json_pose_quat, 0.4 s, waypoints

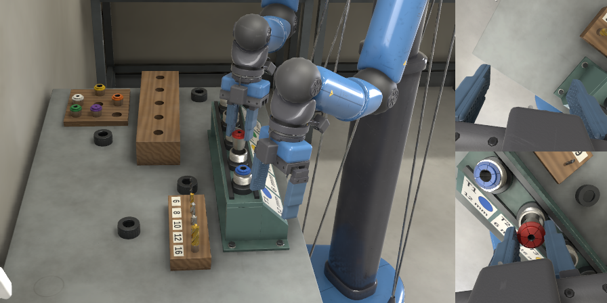R 390 88 201, 14 10 -98, 58 -82 0, 32. L 487 366 242, 17 6 -98, 0 -100 -6, 94. Base. Camera 1050 1127 947, -44 -72 -54, -87 50 4
{"right": {"position": [0.390, 0.088, 0.201], "rotation": [0.029, -0.950, -0.300, -0.083], "gripper": 0.032}, "left": {"position": [0.487, 0.366, 0.242], "rotation": [0.032, -0.996, 0.002, -0.085], "gripper": 0.094}, "base": [0.000, 0.000, 0.000]}

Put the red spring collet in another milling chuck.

{"right": {"position": [0.391, 0.087, 0.181], "rotation": [0.026, -0.949, -0.305, -0.080], "gripper": 0.020}}
